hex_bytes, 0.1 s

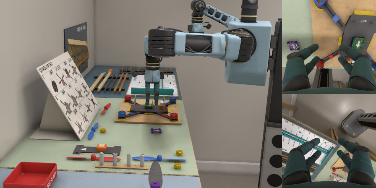R 299 255 1960, 0 100 0, 45 0 -89, 42, tips 19 -29 131, 19 29 131, -19 29 131, -19 -29 131. L 54 419 1491, 0 100 1, 0 -1 100, 49, tips 18 32 131, 19 -33 131, -19 -32 131, -19 33 131. Base. Camera 509, 1 26 97, 100 -2 0

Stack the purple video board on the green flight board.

8008008008008008009FB8008008008008008008008008008008008007E86B18498007FD7D88F1800800800800800800800800800800800800800800800
